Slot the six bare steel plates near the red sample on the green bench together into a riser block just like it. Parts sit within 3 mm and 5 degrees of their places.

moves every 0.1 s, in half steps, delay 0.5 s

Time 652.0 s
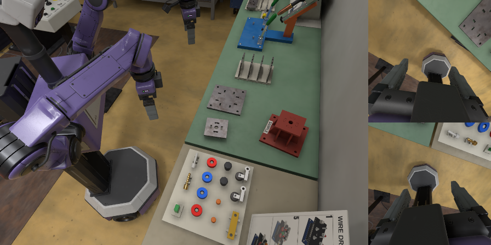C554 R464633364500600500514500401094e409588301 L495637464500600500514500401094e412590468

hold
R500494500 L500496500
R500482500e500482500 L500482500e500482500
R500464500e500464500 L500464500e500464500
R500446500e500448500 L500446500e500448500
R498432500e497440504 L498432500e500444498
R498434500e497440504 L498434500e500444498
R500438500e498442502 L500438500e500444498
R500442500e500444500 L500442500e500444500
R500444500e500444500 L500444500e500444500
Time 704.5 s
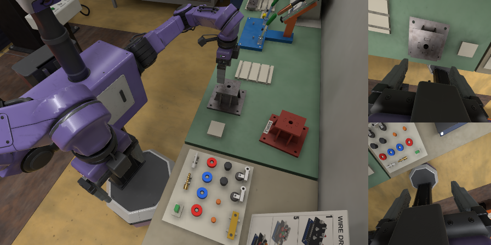C554 R457610294500600500445500417094e375565284 L527647415501600500465500406094e492626484

hold
hold
hold
hold
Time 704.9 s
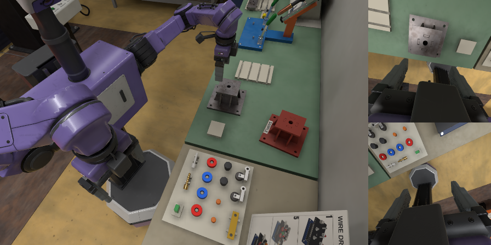C554 R458610295500600500445500417094e375565284 L526645415500600500465500406094e493625483

hold
hold
hold
hold
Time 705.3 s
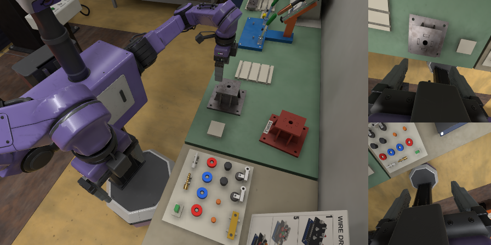C554 R458610294500600500445500417094e375565284 L526645415500600500465500406094e493625483

hold
hold
hold
hold
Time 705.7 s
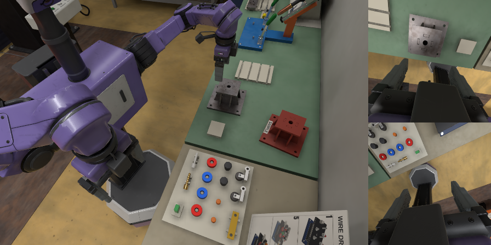C554 R458610294500600500445500417094e375565284 L526645415500600500465500406094e493625483

done
